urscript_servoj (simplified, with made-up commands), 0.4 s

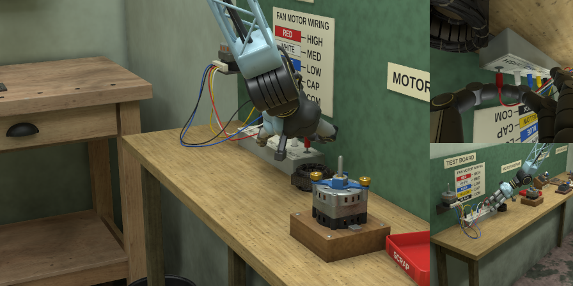R joints 53 79 23 83 -101 -31 -58, 820 -311 82, 71 39 -58, -43 90 7, 4, tips 0 -18 158, 30 94 177, 0 10 162, -30 94 176. Torso joints 795. Camera -238 -1357 522, 59 76 -29, 78 -62 -3
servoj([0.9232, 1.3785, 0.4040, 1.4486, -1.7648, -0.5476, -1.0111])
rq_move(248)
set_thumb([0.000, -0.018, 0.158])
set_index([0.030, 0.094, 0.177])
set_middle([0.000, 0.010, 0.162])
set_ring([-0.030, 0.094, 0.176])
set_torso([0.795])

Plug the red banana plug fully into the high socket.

servoj([0.9168, 1.4101, 0.3972, 1.4211, -1.7629, -0.5528, -1.0197])
rq_move(255)
set_thumb([0.000, -0.004, 0.149])
set_index([0.030, 0.095, 0.176])
set_middle([0.000, -0.013, 0.146])
